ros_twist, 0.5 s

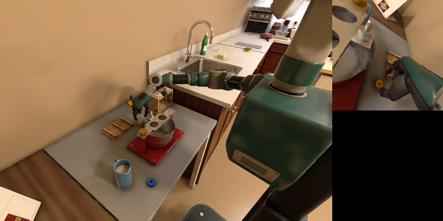R 602 -17 63, 1 1 -100, 17 98 1, 27, tips 15 18 124, 15 76 125, 6 43 74, -10 41 66, -22 39 59. Base. Camera 49 450 627, 51 -63 -58, -75 -66 7

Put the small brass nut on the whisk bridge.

twist: {linear: {x: 0.004, y: -0.005, z: -0.042}, angular: {x: 0.01, y: 0.01, z: 0.01}}
gripper: {position: 0.027}
thumb: {thumb_x: 0.000, thumb_y: 0.000, thumb_z: 0.000}
index: {index_x: 0.000, index_y: 0.000, index_z: 0.000}
middle: {middle_x: 0.000, middle_y: 0.000, middle_z: 0.000}
ring: {ring_x: 0.000, ring_y: 0.000, ring_z: 0.000}
little: {little_x: 0.000, little_y: 0.000, little_z: 0.000}
cmd_vel: {linear: {x: 0.000, y: 0.000}, angular: {z: 0.000}}
